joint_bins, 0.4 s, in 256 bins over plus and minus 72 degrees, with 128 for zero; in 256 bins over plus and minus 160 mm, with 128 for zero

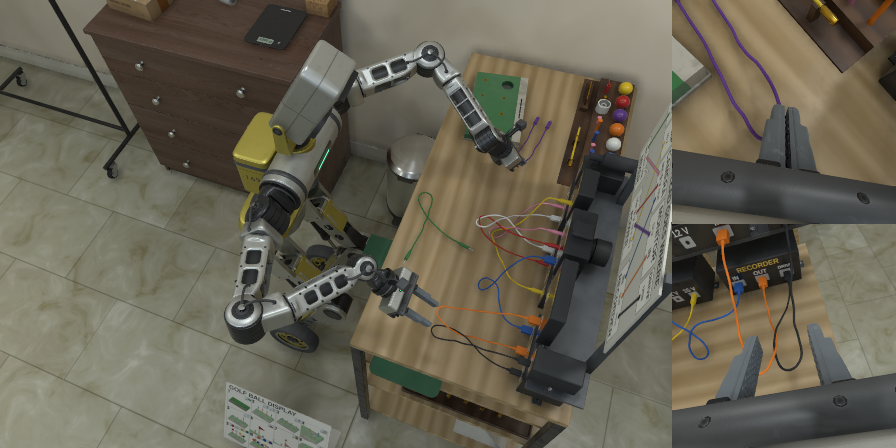R joints 124 73 -122 129 46 -58 -108, 500 -289 1005, 82 -2 -57, -2 -100 0, 45. L joints 103 42 -122 85 -121 65 95, 611 341 882, 51 40 -76, 62 -78 0, 2. Torso joints 346. Base. Camera 582 -847 2292, -26 47 -84, 93 37 -7

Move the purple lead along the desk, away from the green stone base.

128 128 128 128 129 128 128 103 131 124 129 156 121 138 143 1 126 128 128 128
